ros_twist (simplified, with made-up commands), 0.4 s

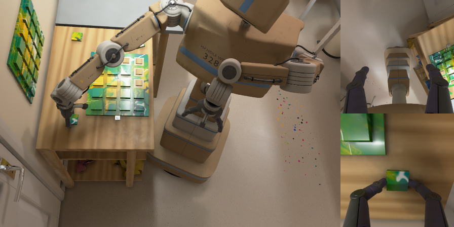R 450 -544 16, 0 0 -100, 92 39 0, 45, tips 0 -31 146, 0 31 146. L 347 -3 295, 0 0 -100, 0 -100 0, 126, tips 0 75 146, 0 -74 147. Base. Camera 892 -63 1328, -45 -6 -89, -38 92 14

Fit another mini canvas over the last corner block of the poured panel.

right_twist: {linear: {x: 0.001, y: 0.000, z: 0.021}, angular: {x: 0.00, y: 0.00, z: 0.00}}
right_gripper: {position: 0.030}
right_thumb: {thumb_x: 0.000, thumb_y: 0.003, thumb_z: 0.000}
right_index: {index_x: 0.000, index_y: 0.000, index_z: 0.000}
left_twist: {linear: {x: 0.000, y: 0.000, z: 0.000}, angular: {x: 0.00, y: 0.00, z: 0.00}}
left_gripper: {position: 0.126}
left_thumb: {thumb_x: 0.000, thumb_y: 0.000, thumb_z: 0.000}
left_index: {index_x: 0.000, index_y: 0.000, index_z: 0.000}
cmd_vel: {linear: {x: 0.000, y: 0.000}, angular: {z: 0.000}}
